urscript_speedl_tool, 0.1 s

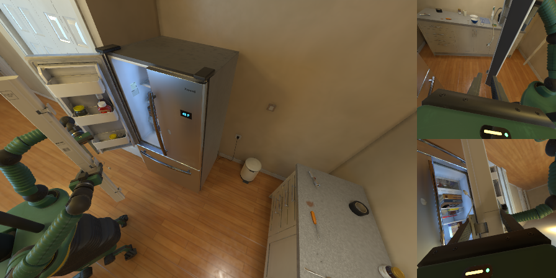R -583 707 405, -44 34 83, -88 0 -47, 72. L -696 794 560, 63 58 -52, -64 1 -77, 26. Base. Camera 2131, 6 72 69, 100 -8 0

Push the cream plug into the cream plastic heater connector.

speedl(in_tool([0.000, 0.000, 0.000, 0.00, 0.00, 0.00]), a=5) # right
rq_move(111) # right
speedl(in_tool([0.000, 0.000, 0.000, 0.00, 0.00, 0.00]), a=5) # left
rq_move(195) # left
set_base([-0.228, 0.206, 0.07])
